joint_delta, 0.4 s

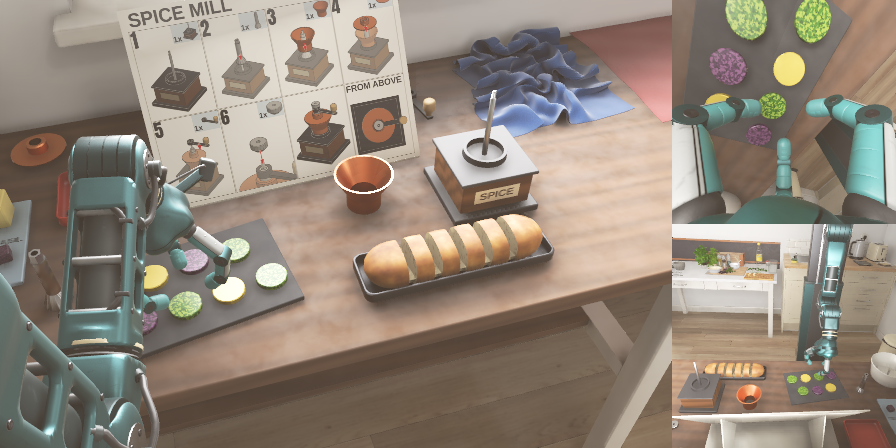R joints 7 5 109 3 -78 161, 449 -65 63, -6 -16 -99, -99 -15 9, 57, tips 0 -37 143, 32 18 143, -32 18 143. Torso joints 707. Base. Camera -111 -169 681, 71 -12 -70, -19 -98 -3

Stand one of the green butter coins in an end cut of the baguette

R509489446502564486501t500500500i500500500m500500500 B500500500
